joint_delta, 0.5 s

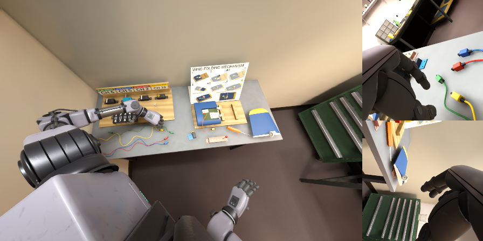R joints -40 17 137 153 31 161, 343 -266 205, 60 -62 -51, 78 60 17, 96, tips 15 -12 123, 26 105 124, 5 106 125, -16 106 122, -40 102 103. L joints -32 53 107 104 -44 -98, 291 348 77, 28 -17 -94, -24 94 -25, 14, tips 15 -26 125, 22 -66 126, 5 -44 74, -11 -40 66, -27 -37 60. Torso joints 716. Base. Head 46 69. Camera 199 40 873, 25 26 -93, 72 -70 0

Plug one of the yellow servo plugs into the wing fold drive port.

Ri500500500r500500500 L552489416545284143499t501500500i500500500m500499501r500500500l500500499 B500500500
